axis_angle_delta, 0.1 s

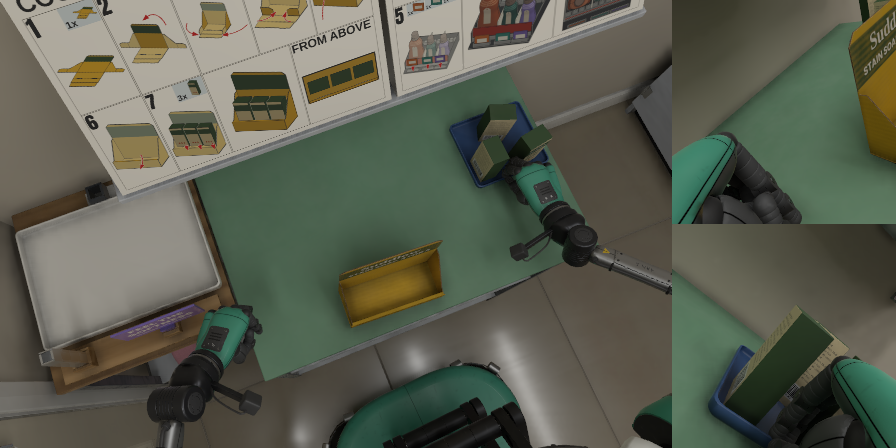R 544 -320 18, 50 -4 -86, 86 -5 50, 0, tips 14 42 123, 18 54 125, 6 54 125, -10 41 57, -21 41 52. L 459 260 120, -4 -30 -95, -83 55 -14, 0, tips 21 -44 80, 18 -47 124, 6 -44 74, -10 -40 66, -23 -39 60. Base. Camera 327 168 1134, 24 -11 -97, -42 -91 0

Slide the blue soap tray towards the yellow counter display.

right position: -2.9 0.2 -0.1; rotation: 0.16 0.28 0.95 0.3; thumb: 0.5 2.8 -1.5; index: 0.1 -1.9 -0.9; middle: -0.2 -1.7 -1.0; ring: -0.1 0.1 -0.1; little: 0.0 0.0 0.0
left position: 0.0 0.0 0.0; thumb: 0.0 0.0 0.0; index: -0.1 0.0 0.0; middle: 0.0 0.0 0.0; ring: 0.0 0.0 0.0; little: 0.0 0.1 0.1
